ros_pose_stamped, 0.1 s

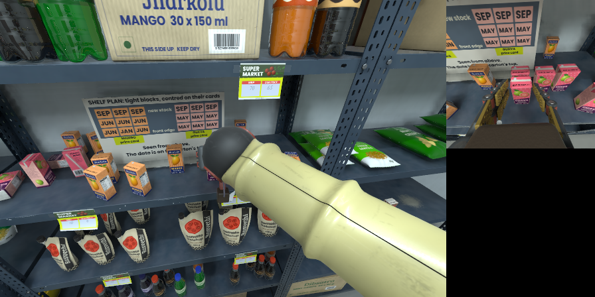R 499 127 89, 81 0 -59, 0 -100 0, 58. Base. Head -10 32. Camera 60 176 400, 83 -15 -53, -17 -98 0
pose: {position: {x: 0.4988, y: 0.1268, z: 0.0894}, orientation: {x: 0.891, y: 0.000, z: 0.454, w: 0.001}}
gripper: {position: 0.0582}
base: {forward: 0.0000, left: 0.0000, turn_left: 0.000}
head: {pan: -0.174, tilt: 0.559}

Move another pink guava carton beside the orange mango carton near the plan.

pose: {position: {x: 0.4965, y: 0.1270, z: 0.0910}, orientation: {x: 0.891, y: 0.000, z: 0.453, w: 0.001}}
base: {forward: 0.0001, left: -0.0002, turn_left: 0.000}
head: {pan: -0.176, tilt: 0.561}
